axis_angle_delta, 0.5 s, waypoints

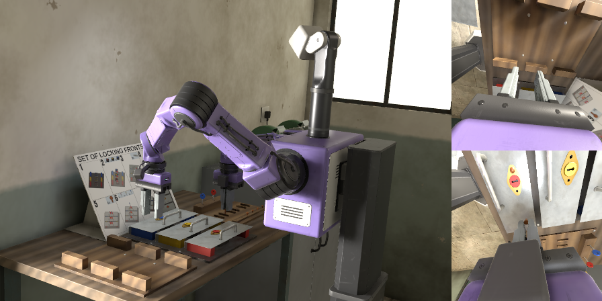R 395 -117 105, 0 -1 -100, 100 -3 0, 8. L 450 240 158, 0 0 -100, 100 -5 0, 36. Base. Camera -502 1572 667, 47 -86 -19, -87 -48 6

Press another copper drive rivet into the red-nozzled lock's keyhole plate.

right position: -1.0 5.2 -3.3; rotation: 0.99 -0.03 0.11 0.5; gripper: 0.0
left position: 0.0 0.0 0.0; rotation: -0.93 0.37 -0.02 0.1
base: 0.0 0.0 0.0
